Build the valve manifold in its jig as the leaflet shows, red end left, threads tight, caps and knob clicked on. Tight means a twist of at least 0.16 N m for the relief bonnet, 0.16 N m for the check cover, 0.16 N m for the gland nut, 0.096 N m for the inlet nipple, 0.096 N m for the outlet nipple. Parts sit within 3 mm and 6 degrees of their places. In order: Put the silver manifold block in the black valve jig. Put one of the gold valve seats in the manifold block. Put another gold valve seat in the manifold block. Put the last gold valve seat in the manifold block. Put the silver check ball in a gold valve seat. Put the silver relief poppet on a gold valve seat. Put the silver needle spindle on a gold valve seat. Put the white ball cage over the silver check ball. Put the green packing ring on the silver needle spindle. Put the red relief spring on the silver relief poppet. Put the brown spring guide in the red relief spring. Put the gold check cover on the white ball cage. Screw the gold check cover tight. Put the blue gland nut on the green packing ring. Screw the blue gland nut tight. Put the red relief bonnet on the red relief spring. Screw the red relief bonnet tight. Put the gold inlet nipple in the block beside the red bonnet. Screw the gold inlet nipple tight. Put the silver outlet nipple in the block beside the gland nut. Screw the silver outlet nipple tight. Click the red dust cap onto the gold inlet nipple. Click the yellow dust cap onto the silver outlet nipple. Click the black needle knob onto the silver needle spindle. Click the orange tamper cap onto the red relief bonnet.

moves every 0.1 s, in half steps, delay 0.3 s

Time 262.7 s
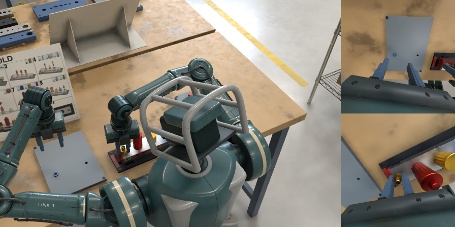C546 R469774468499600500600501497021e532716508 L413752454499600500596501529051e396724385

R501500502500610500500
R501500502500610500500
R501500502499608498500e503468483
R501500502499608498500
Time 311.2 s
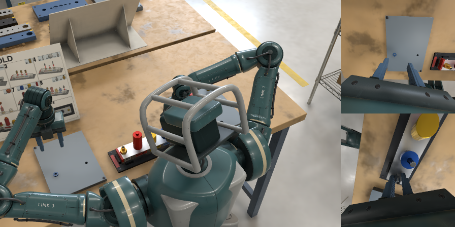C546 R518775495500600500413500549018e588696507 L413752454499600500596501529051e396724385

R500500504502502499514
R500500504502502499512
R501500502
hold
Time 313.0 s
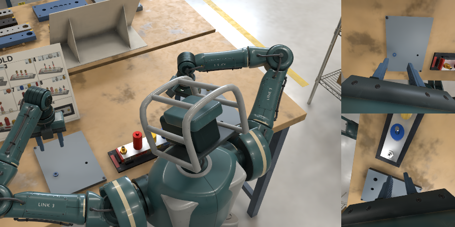C546 R523761516499600500406499534030e597701507 L413752454499600500596501529051e396724385

R519522584502476499500
R519528580502478499500
R518534567502480499500
R512538552500484500500
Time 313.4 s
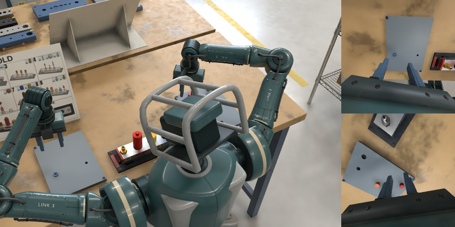C546 R528764535499600499401499516030e598707510 L413752454499600500596501529051e396724385

R507534532501490502500
R503528514
R500518504 L500500500
R498510501
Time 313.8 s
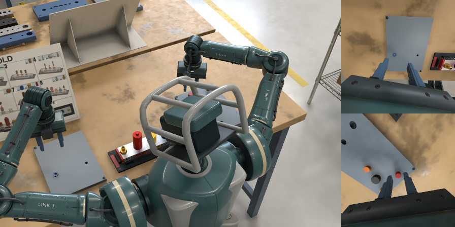C546 R531772547499600499400499504030e597712513 L413752454499600500596501529051e396724385

R500504500
hold
hold
hold
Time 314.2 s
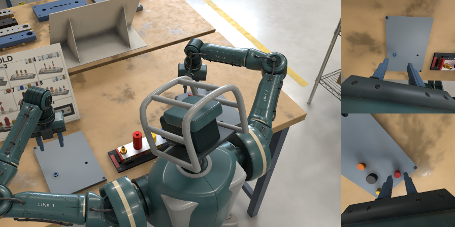C546 R531775548499600500400499504030e597713514 L413752454499600500596501529051e396724385

hold
R500504500
R502510499
R502520499
R502526499
R500520500
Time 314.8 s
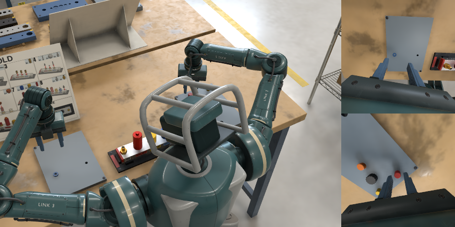C546 R531776547499600500400499504030e598713514 L413752454499600500596501529051e396724385

R500512500e501516506
hold
hold
hold
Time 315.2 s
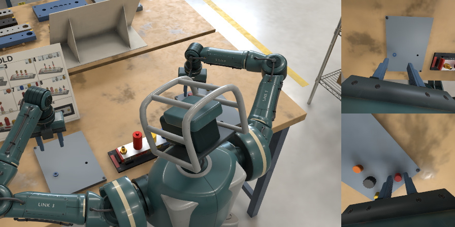C546 R531779547499600500400499504030e598716515 L413752454499600500596501529051e396724385

R500500500500500500470
R500500500
hold
hold
hold
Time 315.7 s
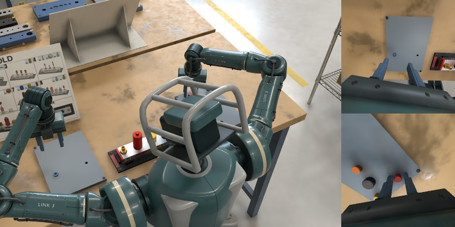C546 R531780547499600500400499504024e598716515 L413752454499600500596501529051e396724385

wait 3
R500494500
R499486498
R491468491500498500500
R483450479500496500500
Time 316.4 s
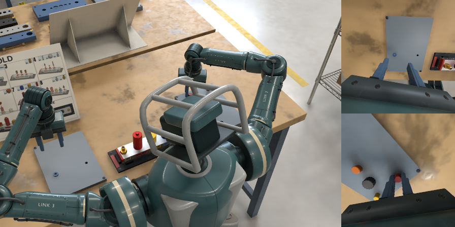C546 R531780547499600500400499504018e598716515 L413752454499600500596501529051e396724385

R469440460500492500500
R456440443499488498500
R449444434499488498500
R445452429500486500500
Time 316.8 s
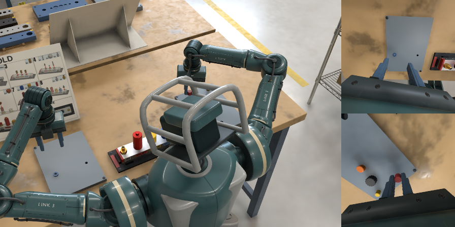C546 R529772544499600500400499502018e597712514 L413752454499600500596501529051e396724385

R443458426500484500500e460464491
R442462424498484501500e454462489
R440466425498486501500
R440472423500486500500
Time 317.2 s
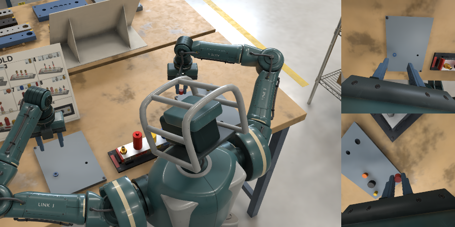C546 R516759528500600500400500490018e589705512 L413752454499600500596501529051e396724385

R439474421500484500500
R439478421498484501500
R439482421498484501500
R439486421500484500500
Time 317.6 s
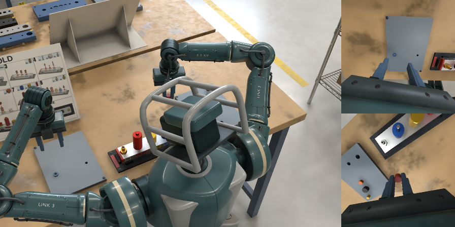C546 R504753513500600501402500481018e577698510 L413752454499600500596501529051e396724385

R439490421500484500500
R438496419498484501500e431480474
R438502419498484501500
R439510421501484502500
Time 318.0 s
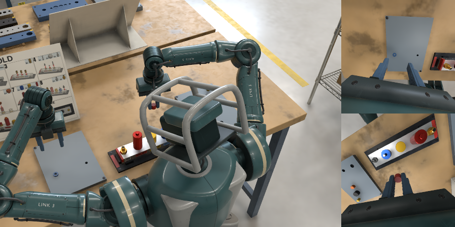C546 R490749494500600500405501467018e563694506 L413752454499600500596501529051e396724385

R442522424501486502500
R446534431498486501500
R458546447498490501500
R472552465500494500500
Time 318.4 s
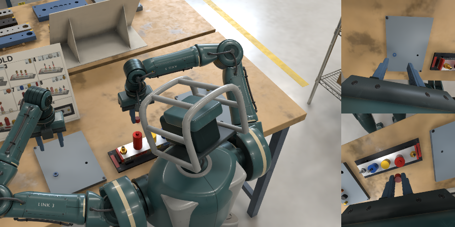C546 R478751479500600501409500458018e547691500 L413752454499600500596501529051e396724385

R486546480500496500500
R494534492
R499520498
R500510500
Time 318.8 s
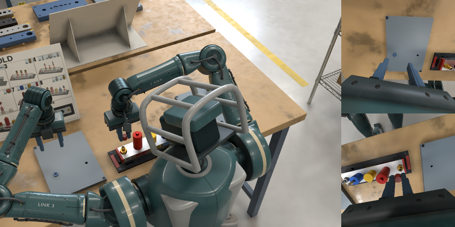C546 R470760468501600500412501452018e537695497 L413752454499600500596501529051e396724385

hold
hold
hold
hold
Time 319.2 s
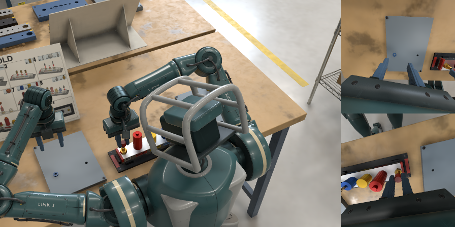C546 R469764468500600500413500451018e536696498 L413752454499600500596501529051e396724385

R500500500
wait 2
R500502500
R500506500
R499514503
R499520503
R498526501
R500528500
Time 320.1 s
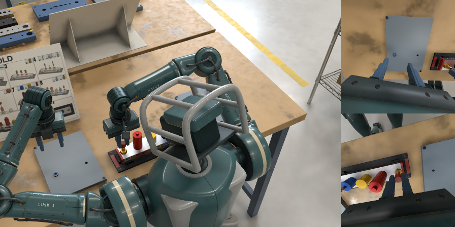C546 R469766468500600500413500451018e536696498 L413752454499600500596501529051e396724385

R502526499
R502520499
R502516499500500500500
hold
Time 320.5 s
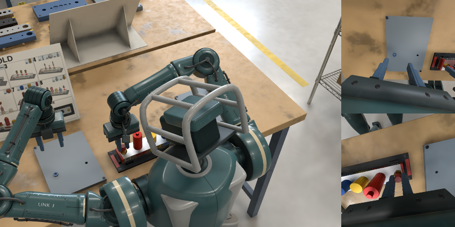C546 R469770468500600500413500451018e535698499 L413752454499600500596501529051e396724385

hold
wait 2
R502512499
R502506499
R502502499
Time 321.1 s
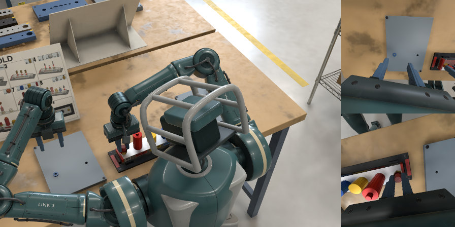C546 R469771468499600500413499451018e535698499 L414752454499600500596501529051e396724385

R502500499
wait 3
R502500499500500500515
R502500499500500500514
hold
